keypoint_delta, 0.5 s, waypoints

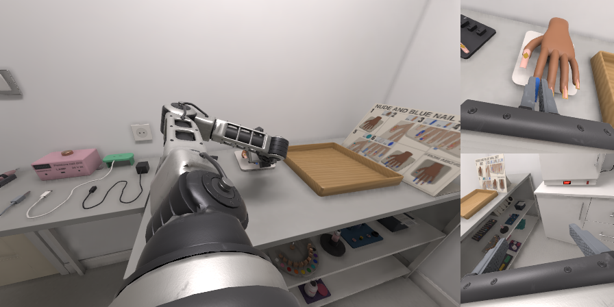R 394 155 -315, 64 42 64, 71 0 -71, 110. L 111 319 577, -13 60 79, 99 0 17, 8. Base. Head 78 27. Camera 397, 0 45 89, 100 0 0

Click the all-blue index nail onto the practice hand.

R501500501499500500499500500 L501514500496506495504505497 B501500500
